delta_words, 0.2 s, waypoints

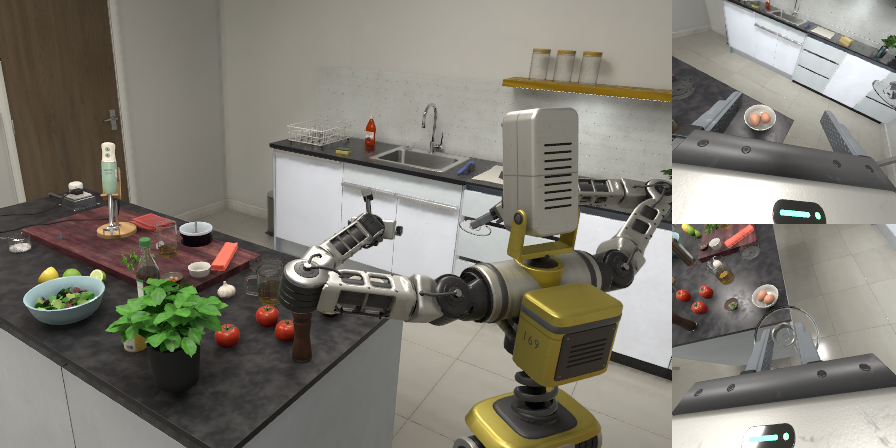R 428 532 1441, -65 62 44, 56 0 83, 31. L 133 527 1362, 21 34 92, 98 0 -22, 110. Base. Camera 831, 1 36 93, 100 -3 0

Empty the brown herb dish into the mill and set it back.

R right 0 tipaway 0 close 10 L left 1 near 1 tipleft 1 B500500434
